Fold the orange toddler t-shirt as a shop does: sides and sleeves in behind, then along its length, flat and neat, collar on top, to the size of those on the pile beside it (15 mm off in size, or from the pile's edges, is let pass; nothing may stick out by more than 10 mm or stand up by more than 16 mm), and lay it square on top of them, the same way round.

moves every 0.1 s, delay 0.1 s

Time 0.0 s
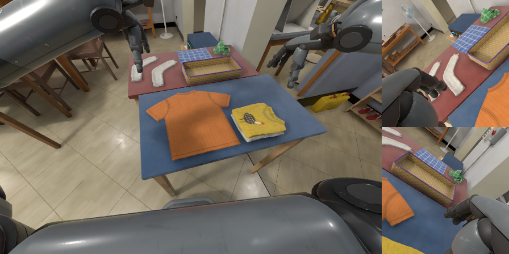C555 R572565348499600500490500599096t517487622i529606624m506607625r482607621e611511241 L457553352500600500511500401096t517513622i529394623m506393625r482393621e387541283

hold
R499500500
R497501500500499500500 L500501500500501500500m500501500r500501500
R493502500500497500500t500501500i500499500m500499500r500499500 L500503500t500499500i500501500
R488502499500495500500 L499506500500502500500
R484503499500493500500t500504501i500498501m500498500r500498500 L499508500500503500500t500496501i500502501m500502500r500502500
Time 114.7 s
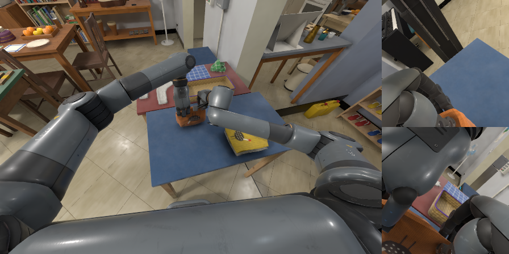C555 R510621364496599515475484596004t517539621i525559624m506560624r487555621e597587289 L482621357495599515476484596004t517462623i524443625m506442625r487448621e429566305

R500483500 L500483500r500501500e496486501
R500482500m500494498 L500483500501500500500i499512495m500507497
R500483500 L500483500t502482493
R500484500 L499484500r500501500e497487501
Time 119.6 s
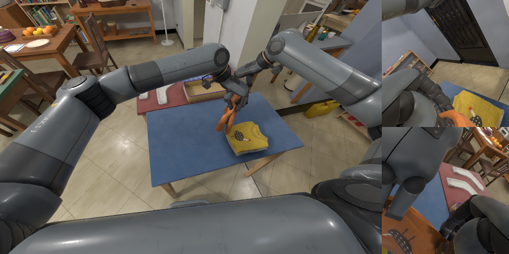C555 R553599367512599495410513542003t519540622i525559625m506559625r487553621e611559285 L541597341512599496403513520003t515462623i524443625m506442625r487447622e435557307

R517500497499490496500 L527501493499489496500
R517500496498490496500m500493497 L527501493499488496500i499512496
R517500497498490496500 L527500493499488496500
R517500497498489496500i499487495 L527500493498488496500
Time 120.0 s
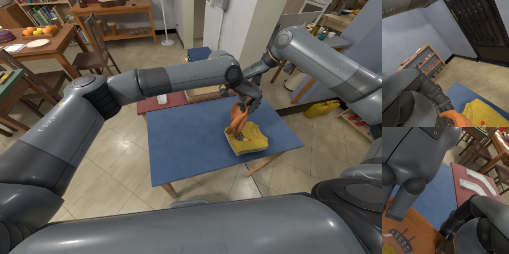C555 R561599366518598496406518527003t519540622i525559625m506559625r487553621e612558285 L553597338518598496402518502003t515462623i524443625m506442625r487447622e438556308

R517500497498489496500 L527500493499489496500
R517500497499490496500 L526501494499489496500r500503499e512494500
R518500496499491496500 L527501494500490496500
R518500496500492495500 L527500495501492496500
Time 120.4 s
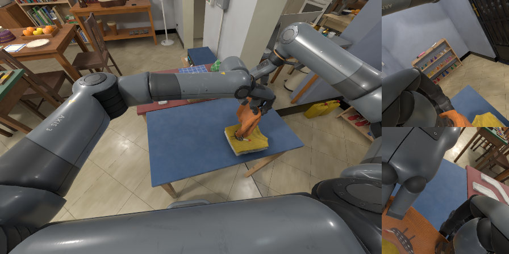C555 R568599365523597497404524512003t519540622i525559625m506558625r487553621e611557285 L565597336524597497404523486003t514462623i524444625m506442625r487447622e444555308

R518501497500493495500 L527500494501492496500
R518501497500493496500 L526501495501492496500
R518501496500493496500 L526501495501492496500
R519501496500492496500 L527501494500492496500
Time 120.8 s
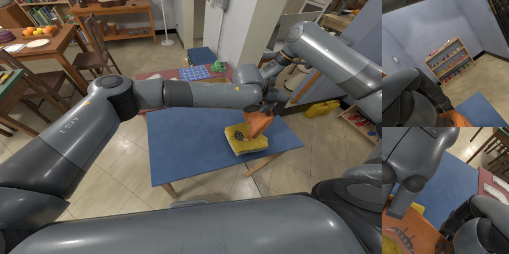C555 R577599363529596500404529501002t519540622i525559625m506558624r487553621e612556284 L577597334529596501408529475003t514462623i524444625m506442625r487447622e452556307

R518501496500493496500 L526501494500493496500
R517501496500493496500e503494496 L525501496501493496500e520510493
R516501497500493496500 L523501496501493497500e521503494
R515501497501494497500 L521501496501494497500e519500494
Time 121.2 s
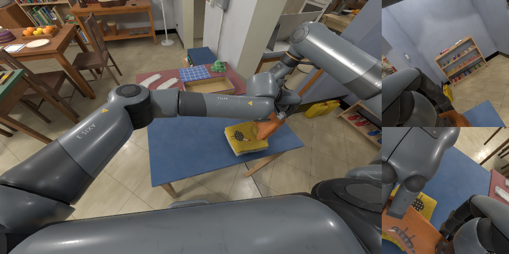C555 R584599362534594504406534490002t519540622i525559625m506558624r487553621e613555282 L588598333534594504412533465003t514462623i524444625m506442625r487447622e461560305

R513501497501495497500 L519501497501494497500e517499494
R512501497500495497500 L517501497501494497500e517498495
R511501497500496497500r500499500 L515501497501495498500e514500494
R509500498500497498500 L513501497501496498500e512502494
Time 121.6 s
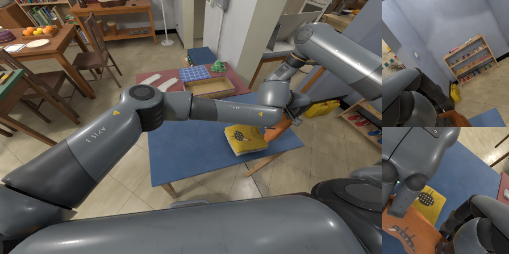C555 R590600360537593507409537483002t519540622i525559625m506558624r487553621e614553280 L596598332537593508417537458003t514462623i524444625m506442625r487447622e468559302

R508500499500497498500 L512501498500497498500e511501494
R507501498500497498500 L510501499500497499500e511499495
R505501499500498498500 L507500498501498499500
R504500499500498499500 L505500498501499499500
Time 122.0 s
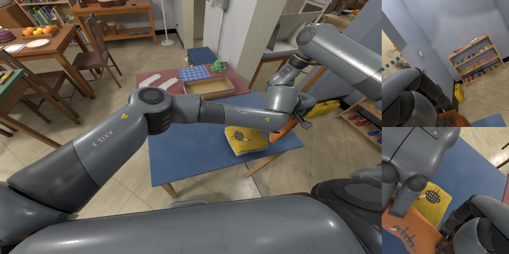C555 R594600360539592509411540478002t519540622i525559625m506558624r487552621e615552279 L601598332539592510420539454003t514462623i524444625m506442625r487447622e474559300

hold
R501500500 L501500500
hold
R500500500
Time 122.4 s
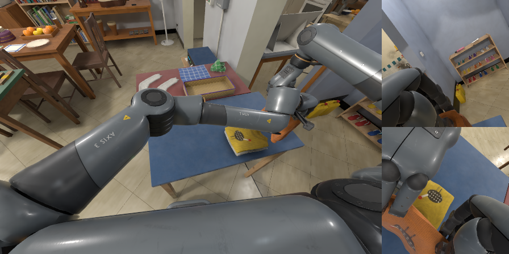C555 R595600360539592510411540477002t519540622i525559625m506558624r487552621e615552279 L602599332539591510420539454003t514462623i524444625m506442625r487447622e475559299

hold
hold
hold
hold
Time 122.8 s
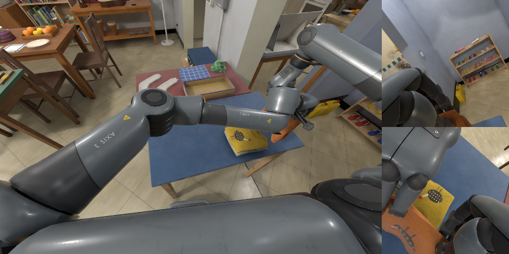C555 R595600359539592510411540477002t519540622i525559625m506558624r487552621e615552279 L602599332539591510420539454003t514462623i524444625m506442625r487447622e475559299

hold
hold
hold
hold
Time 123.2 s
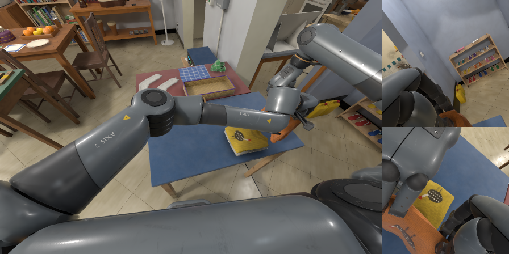C555 R595600359539592510411540477002t519540622i525559625m506558624r487552621e615552279 L602599332539591510420539454003t514462623i524444625m506442625r487447622e475559299

hold
hold
hold
hold
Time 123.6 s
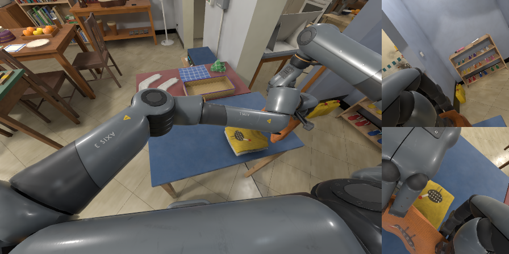C555 R595600359539592510411540477002t519540622i525559625m506558624r487552621e615552279 L602599332539591510420539454003t514462623i524444625m506442625r487447622e475559299

hold
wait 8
R500500500
R500502500500500499500 L500502500e501497500
R499504500 L499504500500499499500e500496501
